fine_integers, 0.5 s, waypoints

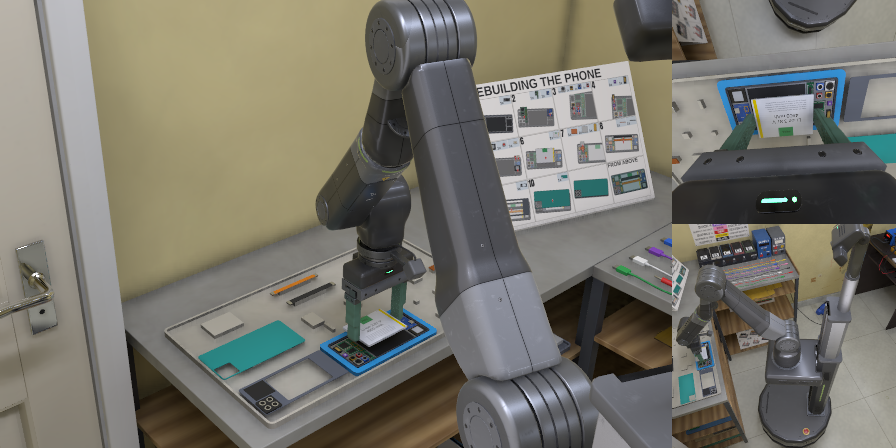R 538 -13 39, 0 1 -100, -37 93 1, 83. Base. Camera -556 429 866, 83 -28 -48, -32 -95 1
53765,-1291,3913,-5887,30824,115,8328,0,0,0

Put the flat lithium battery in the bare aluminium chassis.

53126,-2610,3060,-5905,30856,33,8041,-9,-2,0
